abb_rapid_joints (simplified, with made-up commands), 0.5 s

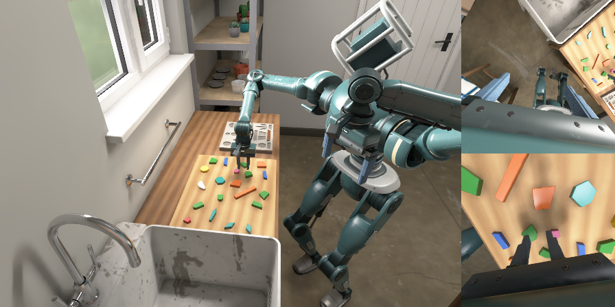R joints 86 67 -110 116 -102 70 -4, 375 -299 70, -1 0 -100, 82 -57 -1, 32. L joints 150 47 -119 101 -50 101 -132, 381 239 451, 0 0 -100, 0 -100 0, 110. Torso joints 399. Base. Camera 867 614 887, -35 -74 -58, -90 44 -3
T_ROB_R: MoveAbsJ [85.5,66.8,-109.5,115.9,-101.8,70.2,-4.0], v10, fine, tool0;
T_ROB_R: g_MoveTo 32.0;
T_ROB_L: MoveAbsJ [149.5,47.2,-119.2,101.3,-49.9,100.6,-132.5], v10, fine, tool0;
T_ROB_L: g_MoveTo 110.0;
Set_torso [399.0];
Set_base [0.0,0.0,0.0];

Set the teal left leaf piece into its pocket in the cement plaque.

T_ROB_R: MoveAbsJ [84.0,48.5,-105.4,104.2,-98.6,72.0,2.1], v300, fine, tool0;
